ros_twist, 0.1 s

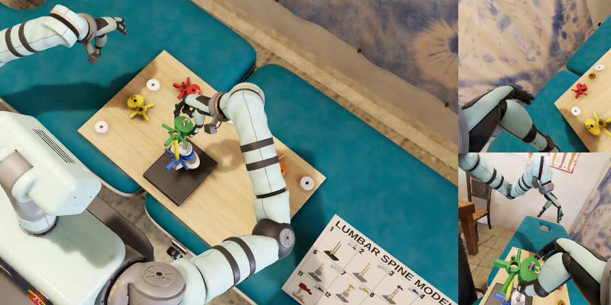R 422 2 1001, -46 12 -88, 26 97 0, 28, tips 12 11 104, 13 65 105, 5 38 53. L 470 275 1007, 0 0 -100, -100 0 0, 81, tips 13 10 103, 18 -89 104, 3 -89 105. Camera -39 -423 2339, 33 21 -92, 62 -78 4

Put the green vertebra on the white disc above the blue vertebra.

right_twist: {linear: {x: 0.001, y: 0.000, z: -0.030}, angular: {x: 0.00, y: 0.00, z: 0.00}}
right_gripper: {position: 0.012}
right_thumb: {thumb_x: 0.000, thumb_y: 0.000, thumb_z: 0.000}
right_index: {index_x: 0.000, index_y: 0.000, index_z: 0.000}
right_middle: {middle_x: 0.000, middle_y: 0.000, middle_z: 0.000}
left_twist: {linear: {x: 0.000, y: 0.000, z: 0.000}, angular: {x: 0.00, y: 0.00, z: 0.00}}
left_gripper: {position: 0.081}
left_thumb: {thumb_x: 0.000, thumb_y: 0.000, thumb_z: 0.000}
left_index: {index_x: 0.000, index_y: 0.000, index_z: 0.000}
left_middle: {middle_x: 0.000, middle_y: 0.000, middle_z: 0.000}
